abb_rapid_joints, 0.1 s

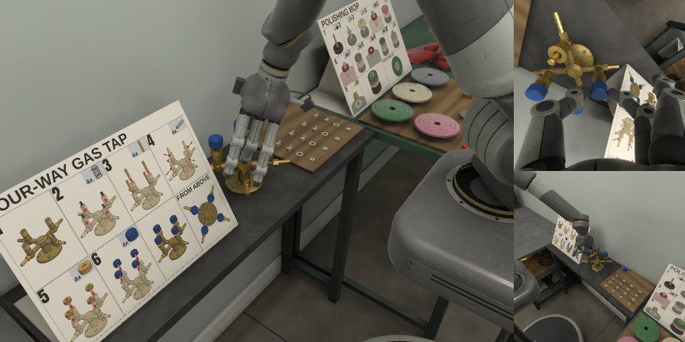R joints -45 32 -57 126 -100 -50 8, 543 25 151, 23 20 -95, -60 80 2, 29, tips 0 -28 175, 30 96 176, 0 24 178, -30 95 176. Torso joints 758. Base. Camera 8 666 727, 49 -62 -61, -79 -62 0
MoveAbsJ [-45.3,31.6,-57.2,126.3,-100.4,-49.8,7.9], vmax, fine, tool0;
g_MoveTo 28.8;
Set_thumb [0.0,-28.1,175.4];
Set_index [30.3,95.8,176.2];
Set_middle [0.0,23.9,177.5];
Set_ring [-30.3,94.9,176.1];
Set_torso [757.8];
Set_base [0.0,0.0,0.0];

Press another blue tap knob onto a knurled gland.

MoveAbsJ [-45.1,31.8,-56.8,126.3,-100.0,-49.7,7.5], vmax, fine, tool0;
g_MoveTo 14.0;
Set_thumb [0.0,-21.7,173.4];
Set_index [30.3,96.2,175.6];
Set_middle [0.0,13.3,174.1];
Set_ring [-30.3,94.9,176.0];
